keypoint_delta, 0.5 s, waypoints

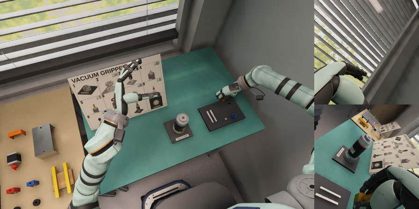R 350 795 430, 0 100 1, -100 0 -7, 17, tips 14 23 104, 18 52 105, 3 53 105. L -9 414 280, 86 -12 49, 50 31 -81, 81, tips 13 10 103, 18 -89 104, 3 -89 105. Base. Camera 953, 4 90 44, 100 -4 0

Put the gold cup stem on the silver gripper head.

R396460446478499510517499488t499512496i500493498m501494498 L500500500499500500499500500
